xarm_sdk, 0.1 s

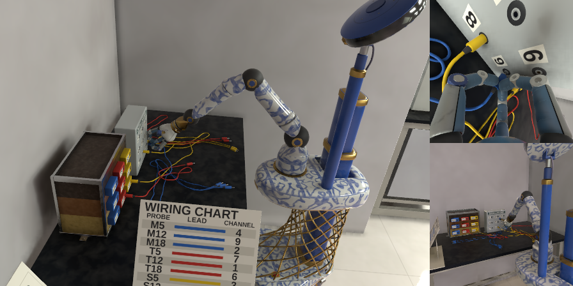R 710 -169 52, 73 -18 -66, 12 -92 38, 5, tips 0 -14 133, 4 2 126, -10 8 132. Base. Camera 710 1411 990, -17 -85 -50, -99 15 7
arm.set_servo_cartesian([709.7, -169.0, 52.4, 150.1, -40.2, 27.6])
arm.set_gripper_position(32)
arm.move_thumb(0.0, -14.3, 132.6)
arm.move_index(3.7, 2.3, 126.0)
arm.move_middle(-10.3, 8.4, 132.3)
base.move(0.0, 0.0, 0.0)

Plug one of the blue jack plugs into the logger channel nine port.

arm.set_servo_cartesian([713.2, -168.4, 53.6, 148.0, -42.2, 29.4])
arm.set_gripper_position(0)
arm.move_thumb(0.0, -3.3, 125.5)
arm.move_index(1.7, 1.3, 126.0)
arm.move_middle(0.7, -1.7, 122.3)
base.move(0.1, 0.0, 0.0)
